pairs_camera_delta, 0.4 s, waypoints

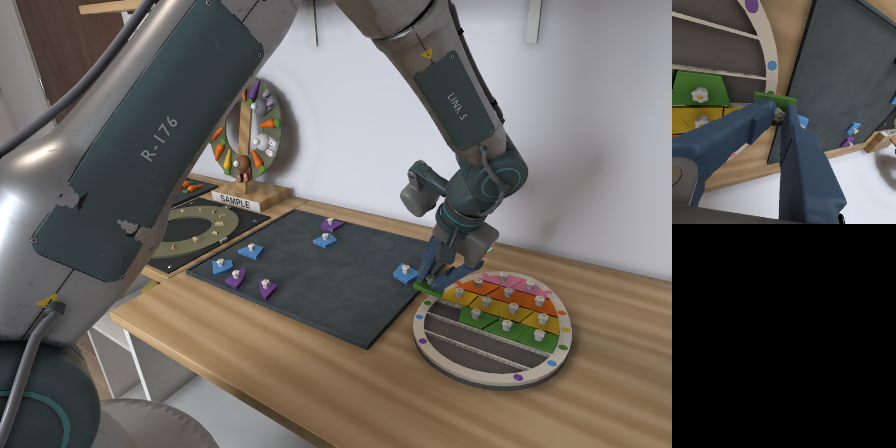R 157 87 776, -18 67 72, -74 -57 35, 13. Base. Camera 496, -7 -90 -43

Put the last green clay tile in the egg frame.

position x=+22 y=+17 z=-13 rotation rx=+0.4 ry=-4.2 rz=-2.1 grip=-5 | base forward=+0 left=+0 turn_left=+0.0
